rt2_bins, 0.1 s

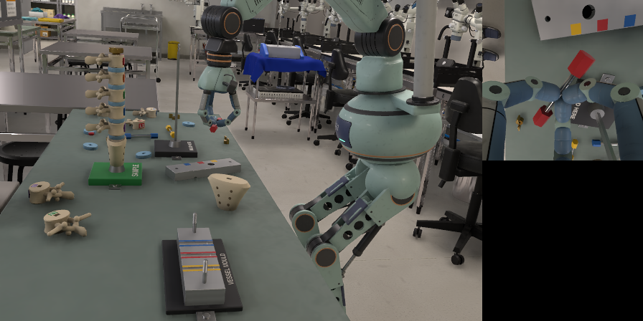R 486 345 94, 0 0 -100, 98 -18 0, 3, tips 0 -12 133, 7 5 133, -7 4 133. Base. Camera 539 1488 378, -10 -95 -31, -99 8 8

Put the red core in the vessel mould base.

0 128 128 128 128 128 128 255 128 128 128 128 128 128 128 128 128 134 141 129
